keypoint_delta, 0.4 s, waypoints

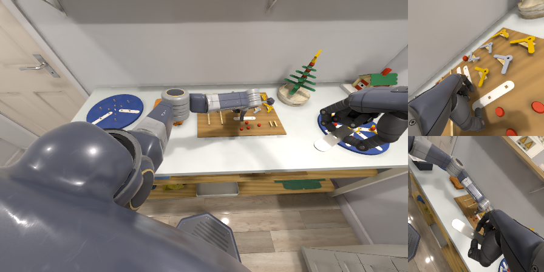R 282 233 173, -1 100 0, -47 0 88, 10, tips 17 30 107, 18 64 108, 6 45 64, -10 42 58, -22 42 53. L 202 555 559, 0 100 0, 5 0 -100, 25, tips 16 -19 106, 17 -74 108, 6 -43 74, -10 -40 66, -21 -39 59. Base. Head 32 53. Camera 584, 0 80 60, 100 0 0

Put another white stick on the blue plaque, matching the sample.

R500500500496500509505500492t500503498i501495498m500500500r500500500l500500500 L500526500497501505498501496t501496500i500502501m500500500r500500500l500499500 B500500500
